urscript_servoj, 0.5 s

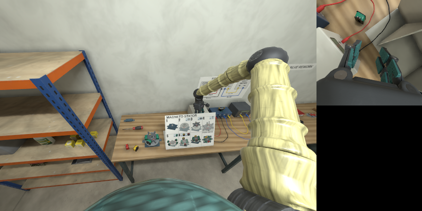R joints 116 37 11 84 -54 -54 -16, 722 -540 144, -25 -17 -95, -52 85 -1, 52. Torso joints 844. Base. Camera 133 -18 880, 73 -15 -66, -21 -98 0
servoj([2.0330, 0.6394, 0.1961, 1.4746, -0.9408, -0.9474, -0.2736])
rq_move(137)
set_torso([0.844])
set_base([0.000, 0.000, 0.0000])

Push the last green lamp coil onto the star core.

servoj([1.9510, 0.7544, 0.1676, 1.3659, -0.8991, -0.9346, -0.3092])
rq_move(130)
set_torso([0.843])
